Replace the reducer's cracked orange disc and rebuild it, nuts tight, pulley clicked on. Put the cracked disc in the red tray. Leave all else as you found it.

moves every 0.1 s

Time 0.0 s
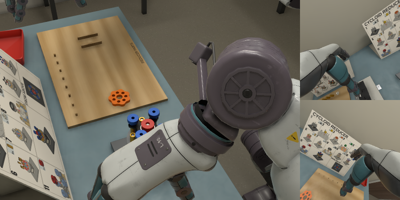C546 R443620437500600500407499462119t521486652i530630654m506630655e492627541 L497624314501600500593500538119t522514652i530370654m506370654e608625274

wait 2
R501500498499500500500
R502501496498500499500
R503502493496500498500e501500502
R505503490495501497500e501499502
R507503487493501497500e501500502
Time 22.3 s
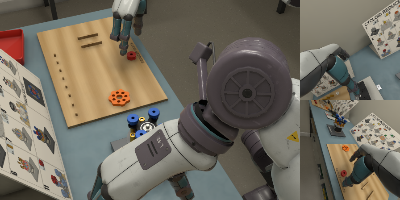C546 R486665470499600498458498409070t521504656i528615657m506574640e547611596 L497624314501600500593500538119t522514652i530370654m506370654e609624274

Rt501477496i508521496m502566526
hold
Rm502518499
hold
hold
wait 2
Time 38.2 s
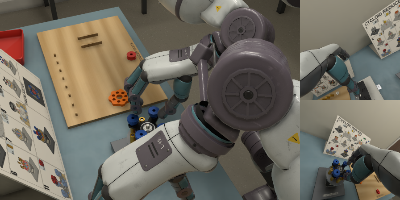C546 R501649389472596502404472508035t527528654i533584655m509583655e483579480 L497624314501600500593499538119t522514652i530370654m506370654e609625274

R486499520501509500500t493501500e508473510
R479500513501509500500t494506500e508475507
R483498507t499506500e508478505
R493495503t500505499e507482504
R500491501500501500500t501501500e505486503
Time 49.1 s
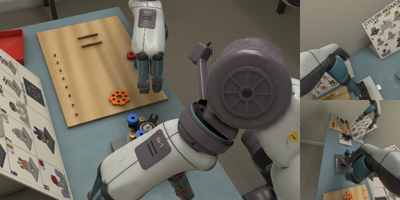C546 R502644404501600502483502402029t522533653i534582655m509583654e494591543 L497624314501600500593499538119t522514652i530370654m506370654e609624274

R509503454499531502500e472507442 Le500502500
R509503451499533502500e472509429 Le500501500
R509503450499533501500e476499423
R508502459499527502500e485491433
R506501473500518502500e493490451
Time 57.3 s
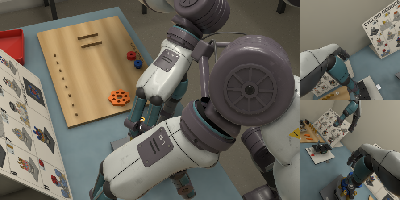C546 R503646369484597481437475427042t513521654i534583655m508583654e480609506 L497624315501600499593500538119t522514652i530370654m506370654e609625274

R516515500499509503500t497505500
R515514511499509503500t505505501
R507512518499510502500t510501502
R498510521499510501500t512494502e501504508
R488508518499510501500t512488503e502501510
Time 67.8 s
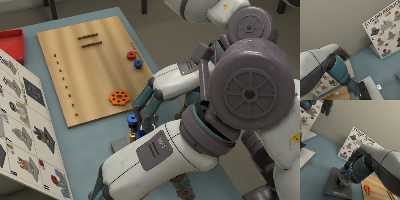C546 R506649377473596494406472479033t526530654i534583655m508583654e484577479 L497624314501600500593500538119t522514652i530370654m506370654e609624274

R478501513t493502499
R476501500t495506498
R480501488t499506499
R490500480t501504499e501500486
R501499477e502497478
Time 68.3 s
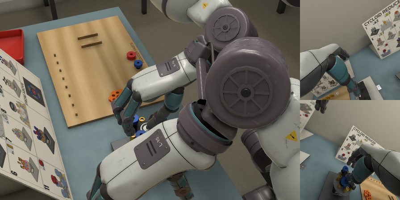C546 R496649375474596494406473479027t517536652i534583655m508583654e483579483 L496624314501600500593499538119t522514652i530370654m506370654e609624274

R512500482t504500501
R519501489t504498501
R522500501
R520499511t502494502
R511500519t499493502e500496510
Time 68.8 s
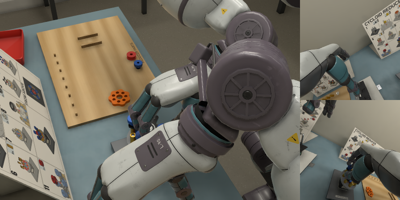C546 R505649372473596494406473479026t525537652i534583655m508583654e484578475 L497624314501600500593499538119t522514652i530370654m506370654e609625274

R500501523t497493501
R488501520t495495500
R479502514t492499500
R476501501t494504499
R479500489t498507499e500501501
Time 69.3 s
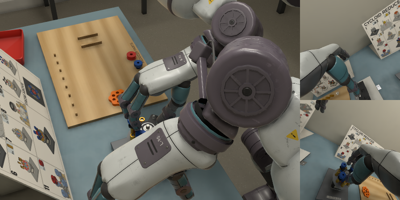C546 R498649379474596494406473479035t518528654i534583655m508583654e483579485 L497624315501600500593500538119t522514652i530370654m506370654e609624274

R489500480t501507499e501498487
R500499477t504506500e502498478
R512500481t505503500e502499475
R520501488t505499501e502499477
R522500500t504496501e502498486
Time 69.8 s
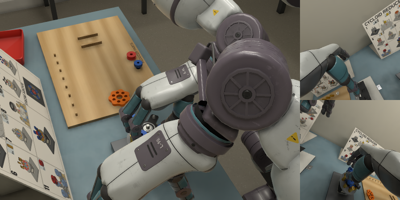C546 R502649371474596494406473479026t522537653i534583655m508583654e484578476 L497624314501600500593499538119t522514652i530370654m506370654e609624274

R520500512t502495501
R510499520t500496500
R500501523t497495500
R488501519t496497500
R479502513t492499500e499500524
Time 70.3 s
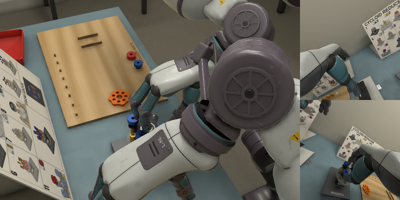C546 R504649379474596494406473479038t525525654i534583655m508583654e483578482 L497624314500600500593500538119t522514652i530370654m506370654e609624274

R475502501t494504500e500499514
R477501489t496508499e500500502
R488500480t501508499e500501488
R500500477t503506499e501501478
R512500481t504502500e502499475
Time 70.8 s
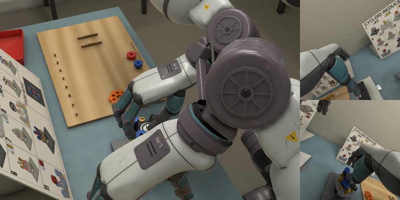C546 R497649374474596494406473479027t518536652i534583655m508583654e483578481 L496624314501600500593499538119t522514652i530370654m506370654e609624274

R519500488t504499501
R521500500t503496501
R519500512t502495501
R511500520t500495501
R500501523t496494501e499498520
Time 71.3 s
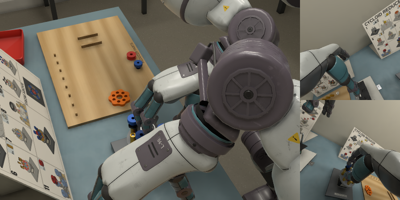C546 R506649376473596494406472479029t527534653i534583655m508583654e483578477 L497624314501600500593500538119t522514652i530370654m506370654e609625274

R488501519t495495501e499498524
R479502514t491497500e499501524
R475503502t491502499e499502515
R476502490t494508499
R487500480t499508499
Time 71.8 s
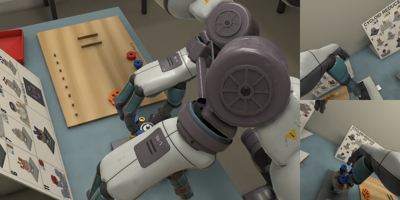C546 R497649378474596494406473479033t516530653i534583655m508583654e483578485 L496624315501600500593499538119t522514652i530370654m506370654e609624274

R500500477t502506499
R512500481t504503500e502498475
R519500488t505500501
R522500500t505497501
R520500512t503495501
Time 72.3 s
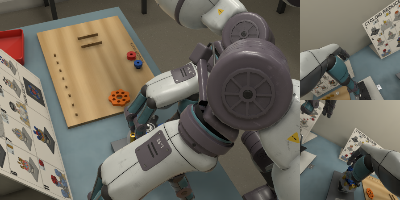C546 R504649372473596494406473479025t523538652i534583655m508583654e484578475 L497624314501600500593499538119t522514652i530370654m506370654e609624274

R511500520t501493501e500499510
R500501523t497492501e500497519
R488501520t496494501
R479502514t492495501
R476504502t493498500
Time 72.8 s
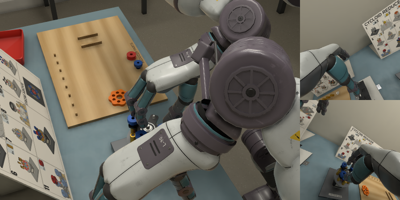C546 R501647380474596494406473479035t522528654i534583655m508583654e483577484 L497624314500600500593500538119t522514652i530370654m506370654e609624274

R476506491t493502500
R483504489t499503500e500500498
R491501494t502504500
R497498499t503503500
Rt503502500
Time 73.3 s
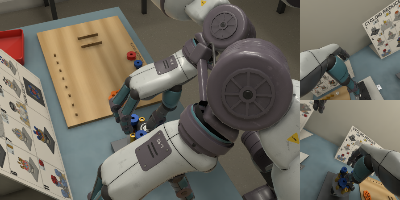C546 R495648377473596494406473479031t519532654i534583655m508583654e483578485 L497624314501600500593500538119t522514652i530370654m506370654e609625274

R499500501
hold
hold
hold
Rt501501499
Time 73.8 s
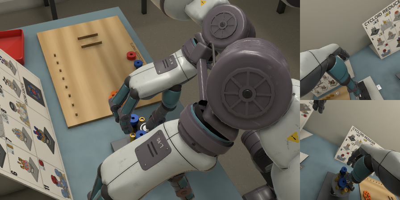C546 R495649377473596494406473479031t521532654i534583655m508583654e483578485 L497624314501600500593499538119t522514652i530370654m506370654e609625274

R501501500
R503502500
R504503496
R506502488
R509501482t501498501
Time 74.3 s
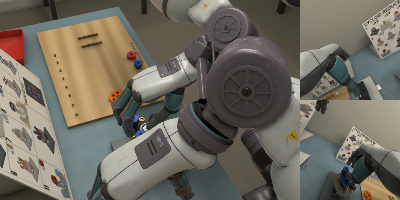C546 R497649374473596494406473479026t519537652i534583655m508583654e483579483 L497624315501600500593500538119t522514652i530370654m506370654e609625274

R517501484t503496502e502498475
R522501493t503494502e503496480
R522500505t502492502
R516499516t499491501
R505499522t497493501
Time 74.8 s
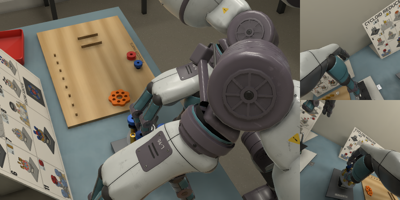C546 R506649375473596494406472479032t525531654i534583655m508583654e484578476 L497624314501600500593500538119t522514652i530370654m506370654e609625274

R494500522t496496500
R484501516t495500500e499498525
R479501506t497502499
R479500493t498504499
R484500484t501506499
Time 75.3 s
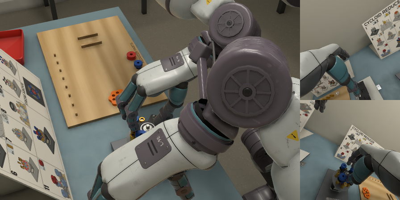C546 R497649379474596494406473479035t517528653i534583655m508583654e483579486 L497624314501600500593500538119t522514652i530370654m506370654e609625274

R495500478
R506500478t507505500e502498475
R517500483t508500501
R523500494t506497501
R523500506t503495501
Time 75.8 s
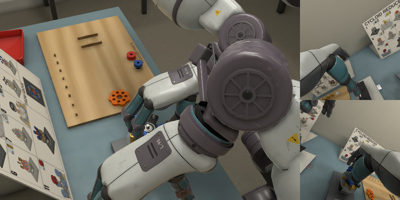C546 R503649371474596494406473479027t524536653i534583655m508583654e483579476 L497624314501600500593499538119t522514652i530370654m506370654e609624274

R516500516t500494501
R505500522e500497515
R493500522t496496501e499498524
R483500516t494499500e499500525
R477501506t494503499e499502519
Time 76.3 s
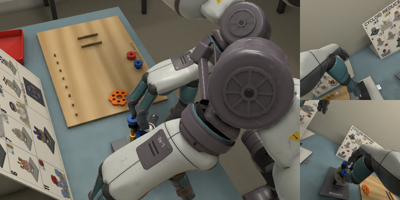C546 R502649380473596494406473479036t521526654i534583655m508583654e483578483 L497624314501600500593500538119t522514652i530370654m506370654e609624274

R477501494t497506499e500501507
R483500484t500507499e500500495
R495500478t501506499e501499482
R507500479t504503500
R517500485
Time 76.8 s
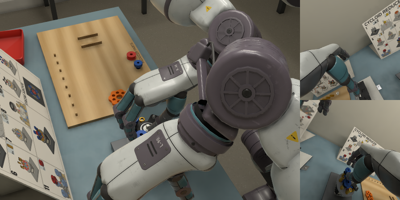C546 R498649372474596494406473479025t519538652i534583655m508583654e483578480 L497624314501600500593499538119t522514652i530370654m506370654e609624274

R521500495t504498501
R521500506t502494501
R517500516t500492502
R507500522t497492501e500496515
R495501523t493490502
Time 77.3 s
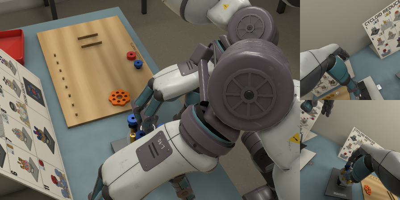C546 R506649376473596493406472479027t528536653i534583655m508583654e483578478 L497624314501600500593500538119t522514652i530370654m506370654e609624274

R483502518t492493501
R476504509t489496500
R475504496t491503499
R482502485t497505499e500500495
R496500478t501505500e501496483
